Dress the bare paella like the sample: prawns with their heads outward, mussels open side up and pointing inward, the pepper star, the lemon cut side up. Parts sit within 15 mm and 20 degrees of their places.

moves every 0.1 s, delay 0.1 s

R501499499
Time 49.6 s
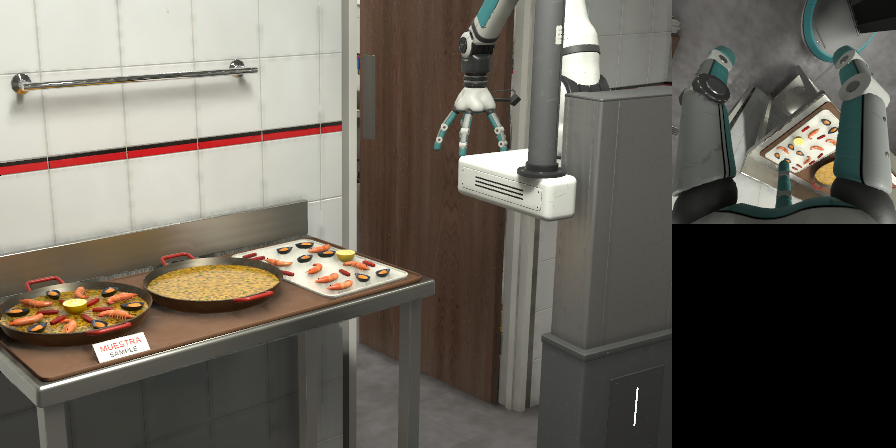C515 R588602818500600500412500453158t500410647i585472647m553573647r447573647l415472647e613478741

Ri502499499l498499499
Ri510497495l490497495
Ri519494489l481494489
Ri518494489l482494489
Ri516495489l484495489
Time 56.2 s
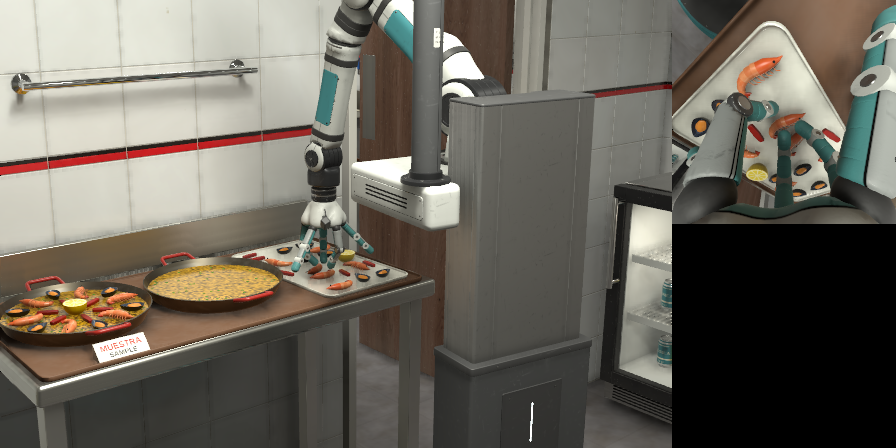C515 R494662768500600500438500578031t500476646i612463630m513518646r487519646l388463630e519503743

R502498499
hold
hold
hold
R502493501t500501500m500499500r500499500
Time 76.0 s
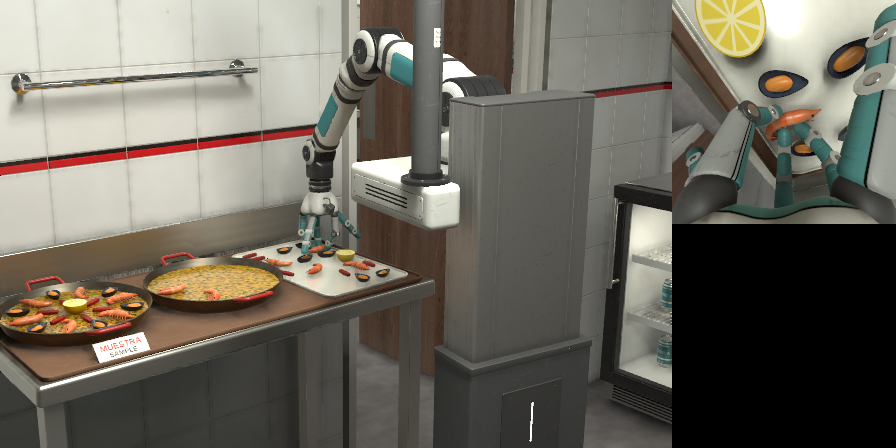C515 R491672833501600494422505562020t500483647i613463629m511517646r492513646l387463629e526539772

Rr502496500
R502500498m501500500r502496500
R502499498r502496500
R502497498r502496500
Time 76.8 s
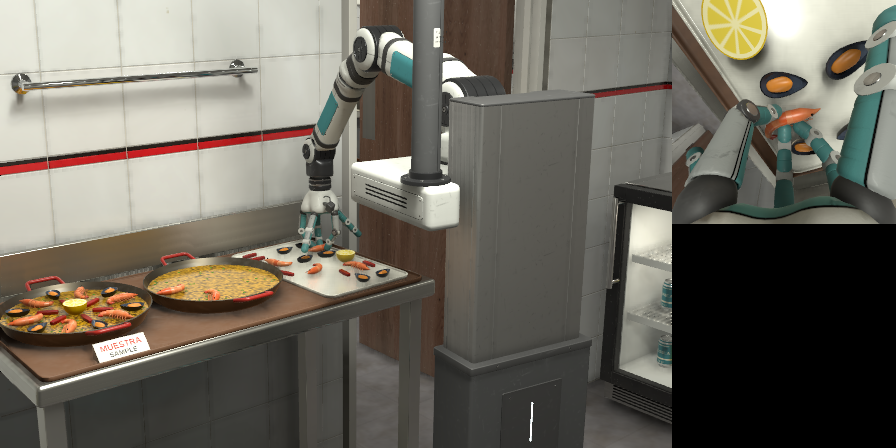C515 R491669833502600494422505562017t500483647i611464631m512516646r494510647l388463630e527536771

R488472489500508500500
R476476480500512500500
R466485471500515500500i498501502r500497498l501501501
R462492467500517500500
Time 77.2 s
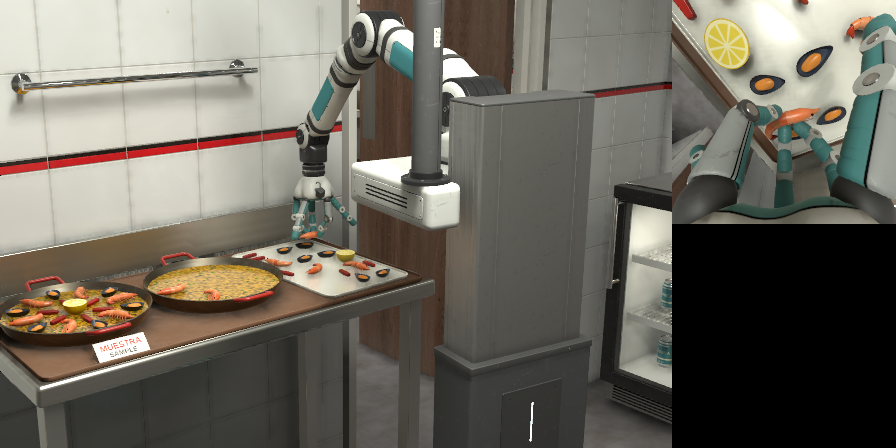C515 R485660828501600494429505571016t500483647i607465634m511516646r494510647l390464632e524529767

R462496466500517501500
R461497467500517501500
R462498467499517500500l501500501
R462498467499517500500
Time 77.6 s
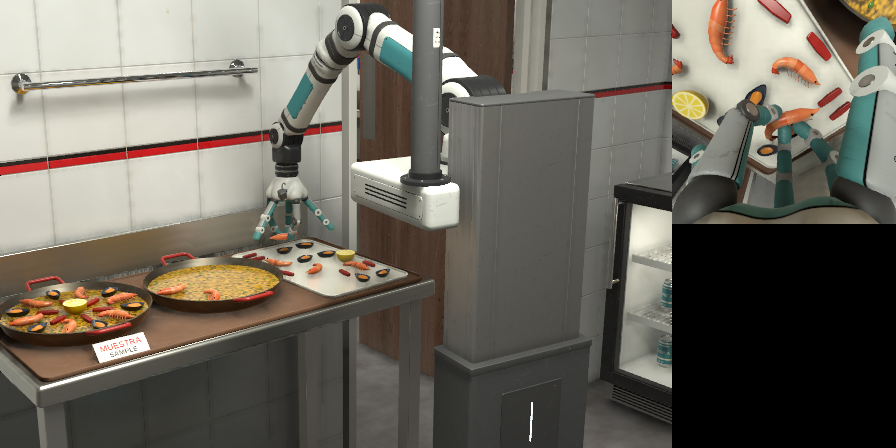C515 R468658813499600494450505586016t500483647i606466635m511516646r494510646l391465633e516525759

R462499466500517501500
R461499466500517501500
R461499467500517501500
R462499467500517501500
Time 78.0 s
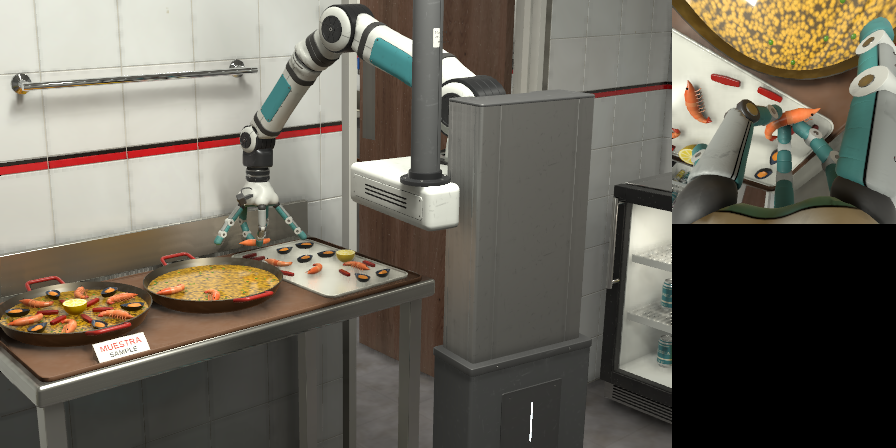C515 R450657799498600494474505596016t500483647i606466635m511516646r494510646l392465634e507526751

R462499467500516500500
R462499467500516500500
R461500467500517501500
R462501466500517501500
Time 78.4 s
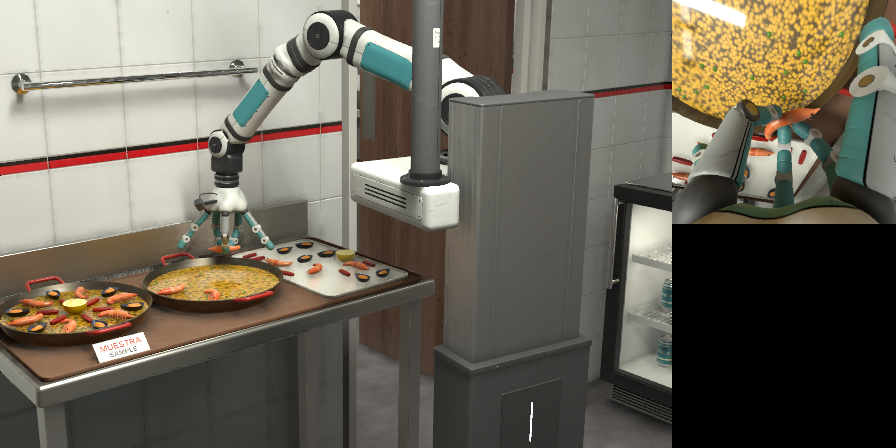C515 R432658784497600495499505600016t500483647i606466635m511516646r494510646l392465634e499529743

R462501467500517501500
R465503469500516501500
R468503472500514501500
R476503478499511500500
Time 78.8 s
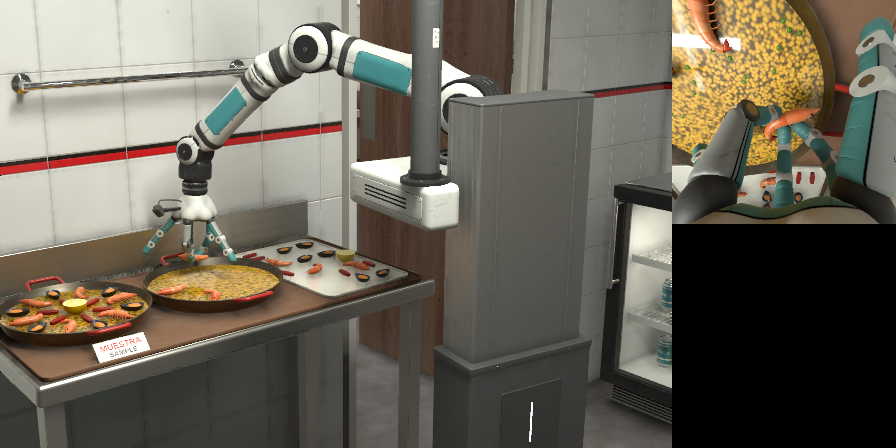C515 R415659770495600497525505597016t500483647i606466635m511516646r494510646l392465634e492536735

R484502485499507500500
R493501492500504501500
hold
hold
